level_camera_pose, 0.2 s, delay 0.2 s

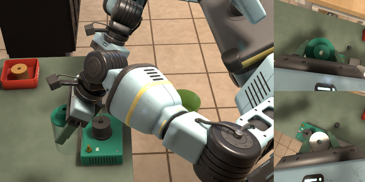R -121 795 932, -43 84 -33, -61 0 79, 53. L -179 732 683, -54 84 -4, -6 1 100, 68. Base. Camera 1786, 0 67 74, 100 0 0
R470699483457584467439500579053 L455683421446584496494501600068 B500500500

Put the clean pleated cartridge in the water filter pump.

R471691464459583463433500574048 L455683421446584496494501600062
